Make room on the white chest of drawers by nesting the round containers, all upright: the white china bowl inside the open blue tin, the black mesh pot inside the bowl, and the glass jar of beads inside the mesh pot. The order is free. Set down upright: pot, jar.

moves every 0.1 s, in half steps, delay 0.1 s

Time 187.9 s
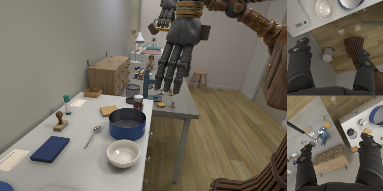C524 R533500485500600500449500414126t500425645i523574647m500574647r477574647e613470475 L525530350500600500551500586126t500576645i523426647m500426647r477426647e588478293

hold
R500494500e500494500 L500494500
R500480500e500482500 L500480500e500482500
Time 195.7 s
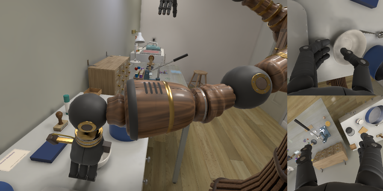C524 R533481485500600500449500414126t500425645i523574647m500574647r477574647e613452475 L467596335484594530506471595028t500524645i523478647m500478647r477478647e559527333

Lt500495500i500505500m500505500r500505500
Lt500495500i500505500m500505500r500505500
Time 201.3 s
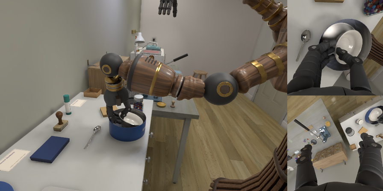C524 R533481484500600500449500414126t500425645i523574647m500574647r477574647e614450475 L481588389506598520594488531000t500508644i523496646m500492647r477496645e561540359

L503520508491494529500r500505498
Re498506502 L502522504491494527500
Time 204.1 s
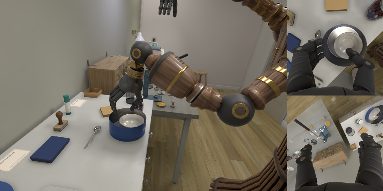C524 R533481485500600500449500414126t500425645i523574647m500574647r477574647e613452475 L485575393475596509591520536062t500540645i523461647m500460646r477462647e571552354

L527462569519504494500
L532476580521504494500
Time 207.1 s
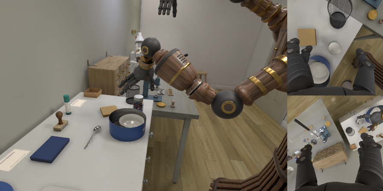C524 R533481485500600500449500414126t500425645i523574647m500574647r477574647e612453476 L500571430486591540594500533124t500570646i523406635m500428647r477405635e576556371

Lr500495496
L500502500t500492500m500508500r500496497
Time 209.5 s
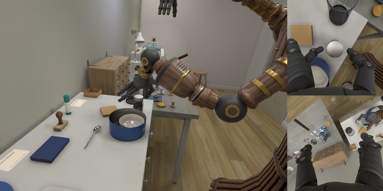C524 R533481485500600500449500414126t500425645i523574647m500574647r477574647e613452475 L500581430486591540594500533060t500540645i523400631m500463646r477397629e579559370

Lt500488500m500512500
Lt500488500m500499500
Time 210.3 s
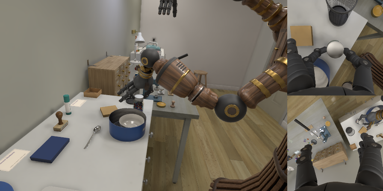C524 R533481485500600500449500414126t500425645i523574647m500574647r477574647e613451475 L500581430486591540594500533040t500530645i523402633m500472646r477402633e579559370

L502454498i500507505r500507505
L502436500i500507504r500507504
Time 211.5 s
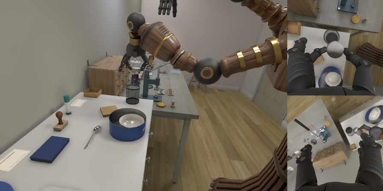C524 R533481485500600500449500414126t500425645i523574647m500574647r477574647e613452475 L493550452504591542600499492040t500530645i523421645m500472646r477420644e561532393

R500498500 L488512543502512502500
R502498500 L494512523500504502500
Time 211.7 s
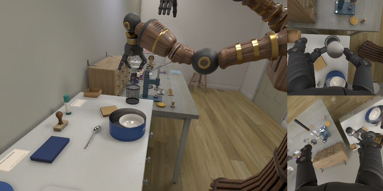C524 R533481485500600500449500414126t500425645i523574647m500574647r477574647e613451475 L491551460508591542599499484040t500530645i523421645m500472646r477420645e559525399

L499506508
R504494496
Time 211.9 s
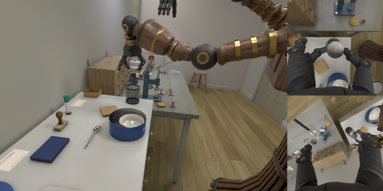C524 R532482485500600500450500414126t500425645i523574647m500574647r477574647e613452475 L490553462508591541598499482040t500530645i523421645m500472646r477420645e559522400

R502498498 L502498500
R500502502
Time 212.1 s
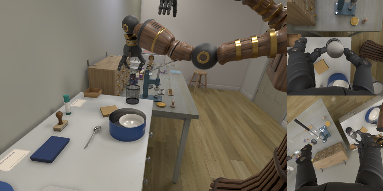C524 R533481485500600500449500414126t500425645i523574647m500574647r477574647e613451475 L490552462508591541598500482040t500530645i523421645m500472646r477420645e559522401

R500500504
hold
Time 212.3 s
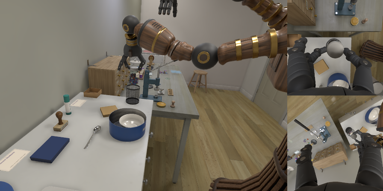C524 R533481485500600500449500414126t500425645i523574647m500574647r477574647e613452475 L490553462508591541598500482040t500530645i523421645m500472646r477420645e559522401

L500498500
hold
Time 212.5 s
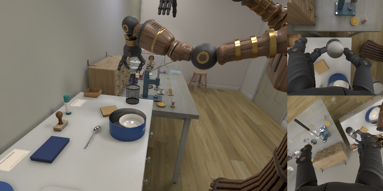C524 R532482486500600500449500414126t500425645i523574647m500574647r477574647e613452475 L490553463508591541598500482040t500530645i523421645m500472646r477420645e559522401

L500496498
R500500498 L498498496
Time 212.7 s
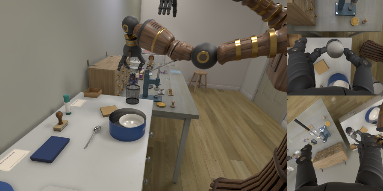C524 R533481485500600500449500414126t500425645i523574647m500574647r477574647e613452475 L490553463508591541598500482040t500530645i523421645m500472646r477420645e559522401

L502498498
L502496498
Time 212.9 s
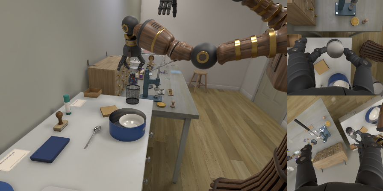C524 R533482486500600500449500414126t500425645i523574647m500574647r477574647e613452475 L489553463508591541598500482040t500530645i523421645m500472646r477420645e559522401

R502498500 L500504498
R500502500 L498518498
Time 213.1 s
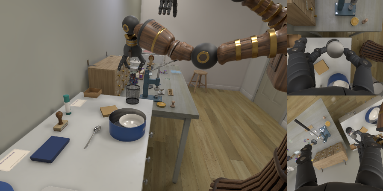C524 R533481485500600500449500414126t500425645i523574647m500574647r477574647e613453476 L490553463508591541598500482040t500530645i523421645m500472646r477420645e559522401

L498536498
L500552498
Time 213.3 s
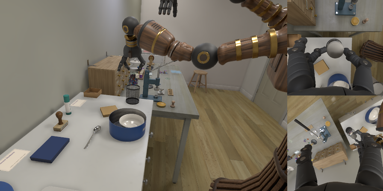C524 R533481485500600500449500414126t500425645i523574647m500574647r477574647e612454476 L490555463508591541598500482040t500530645i523421645m500472646r477420645e559522401

L502560498
L502562500
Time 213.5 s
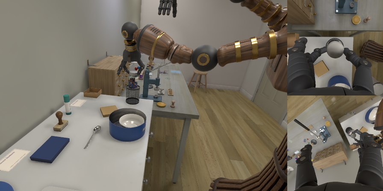C524 R533482485500600500449500414126t500425645i523574647m500574647r477574647e613453475 L489561462508591541598500482040t500530645i523421645m500472646r477420645e560524400

R502498502 L502556502
R502498502 L502546502
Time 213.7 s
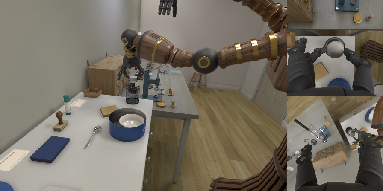C524 R533482485500600500449500414126t500425645i523574647m500574647r477574647e613451475 L489568462508591541598500482040t500530645i523421645m500472646r477420645e561526400

L502538500
L502526500
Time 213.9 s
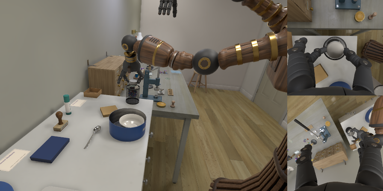C524 R533482485500600500449500414126t500425645i523574647m500574647r477574647e613452475 L489573463508591541598500482040t500530645i523421645m500472646r477420645e561527400

L502514498
hold
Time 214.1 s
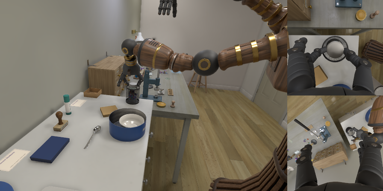C524 R533482485500600500449500414126t500425645i523574647m500574647r477574647e613451475 L490577463508591541598500482040t500530645i523421645m500472646r477420645e561528400

hold
L500498500
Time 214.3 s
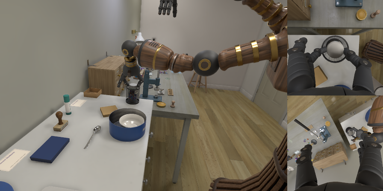C524 R533481485500600500449500414126t500425645i523574647m500574647r477574647e613451475 L490578463508591541598500482040t500530645i523421645m500472646r477420645e562528400

hold
hold
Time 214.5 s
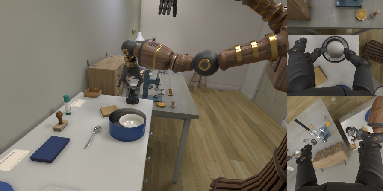C524 R533481485500600500449500414126t500425645i523574647m500574647r477574647e613451475 L489578463508591541598500482040t500530645i523421645m500472646r477420645e561528400

R502496496 L502496498
hold
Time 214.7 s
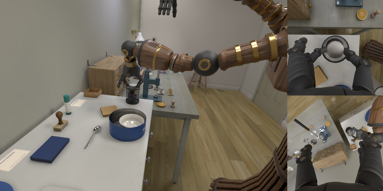C524 R533481485500600500449500414126t500425645i523574647m500574647r477574647e613452475 L489578462508591541598500482040t500530645i523421645m500472646r477420645e562528399

R502500502 L502498504t500487496i500501500m500520494r500501500
R502500504 L502500504t500495499m500507499
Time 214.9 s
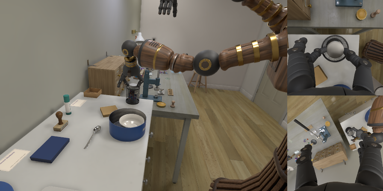C524 R533481485500600500449500414126t500425645i523574647m500574647r477574647e613452475 L490578462508591541598500482040t500530645i523421645m500472646r477420645e562528399

L502500502t500501500i500499500m500499500r500499500
Lt500502500i500499500m500498500r500499500
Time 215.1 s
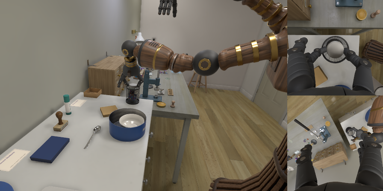C524 R533481485500600500449500414126t500425645i523574647m500574647r477574647e613451475 L489578463508591541598500482041t500530645i523422645m500472646r477421645e562528400

L500498498t500504500m500497500
L500494498t500505500m500496500
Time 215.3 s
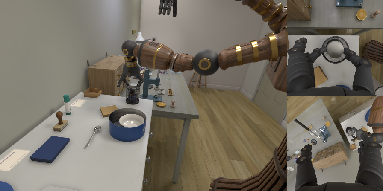C524 R533481485500600500449500414126t500425645i523574647m500574647r477574647e613451475 L490578463507591541598500482043t500531645i523421645m500470646r477420645e562528400

L500490496t500514500i500489494m500487500r500489494
L502488498498500500500t500523500i500486492m500479500r500483490
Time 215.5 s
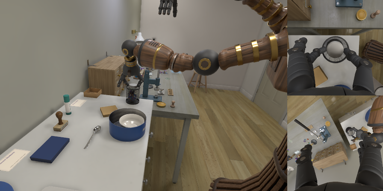C524 R533481485500600500449500414126t500425645i523574647m500574647r477574647e613451475 L489577463508591541598500482047t500533645i523421645m500469646r477420645e561528400

L502490500494500501500t500528499i500485491m500476500r500485490
L502494502494500501500t500518500i500487491r500490492
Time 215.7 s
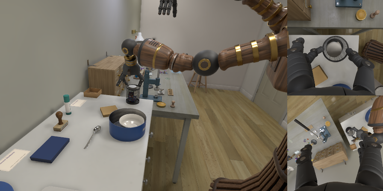C524 R533481485500600500449500414126t500425645i523574647m500574647r477574647e613451475 L490576462508591541598500482067t500543645i523413641m500458647r477410640e561528400

L502502500494500501500i500490492r500493494
R500498500 L502510500t500502500
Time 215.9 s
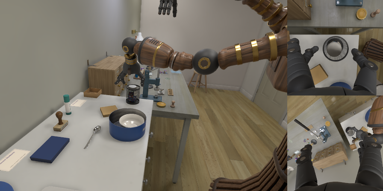C524 R533481485500600500449500414126t500425645i523574647m500574647r477574647e613451475 L489575463507592538598500482095t500557645i523404635m500445647r477406636e561527401

L502516500i500497497m500499500r500494495
R500502498e498504500 L498524498i500496496r500494495
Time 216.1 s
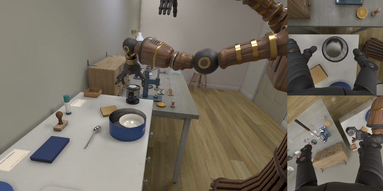C524 R533481485500600500449500414126t500425645i523574647m500574647r477574647e613452475 L490576463507593537598500482100t500560645i523401632m500442647r477403634e562526401

Re504490496 L498526498i500496496r500496496
L500518498r500497497
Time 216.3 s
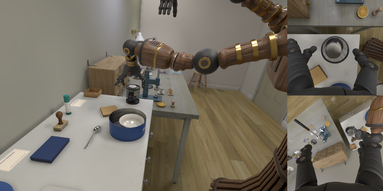C524 R533481485500600500449500414126t500425645i523574647m500574647r477574647e613453476 L490579463507593537598500482099t500559645i523401632m500442647r477401632e562527401

L502512498
R502498500
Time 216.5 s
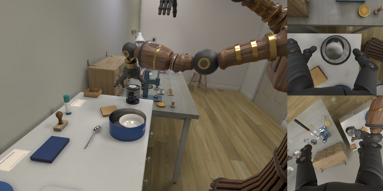C524 R533482485500600500449500414126t500425645i523574647m500574647r477574647e613452475 L490581463507593537598500482100t500559645i523401632m500442647r477399630e562527401

hold
R500498502 L500500502
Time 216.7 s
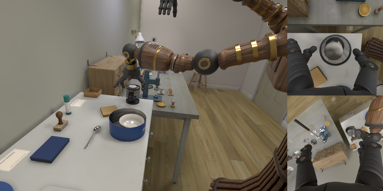C524 R533481485500600500449500414126t500425645i523574647m500574647r477574647e613452475 L490582462507593537598500482100t500559645i523401633m500442647r477398629e562527401

Re500498500
hold
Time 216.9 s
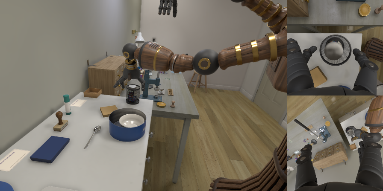C524 R533481485500600500449500414126t500425645i523574647m500574647r477574647e613453476 L490582463507593537598500482100t500559645i523401633m500442647r477398629e562527401

hold
hold
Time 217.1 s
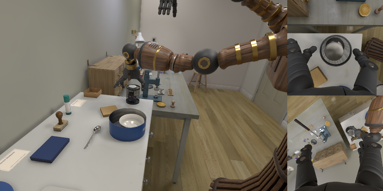C524 R533481485500600500449500414126t500425645i523574647m500574647r477574647e613452476 L490583463507593537598500482100t500559645i523401633m500442647r477398629e562527401

hold
R500500500 Lt500492500m500509500
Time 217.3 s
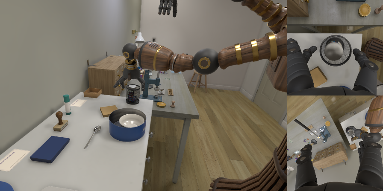C524 R533481485500600500449500414126t500425645i523574647m500574647r477574647e613452476 L490582463507593537598500482100t500559645i523401633m500442647r477398629e562527401

Lt500488500m500512500
R504498498 L502496498m500512500
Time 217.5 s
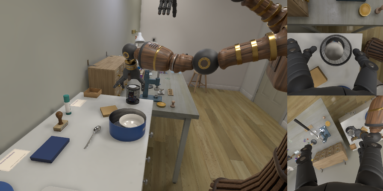C524 R532482485500600500450500414126t500425645i523574647m500574647r477574647e613452475 L490583462507593537598500482096t500558645i523401633m500444647r477398629e562527401

L502498502t500493500m500512500
L500500504t500496500m500512500
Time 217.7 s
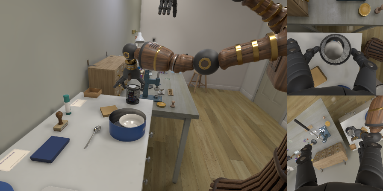C524 R533481485500600500449500414126t500425645i523574647m500574647r477574647e613451475 L490582462507593537598500482078t500549645i523401633m500454647r477398629e562527401

R500500502 Lt500495500m500499500
Lt500502500i500497497m500504500
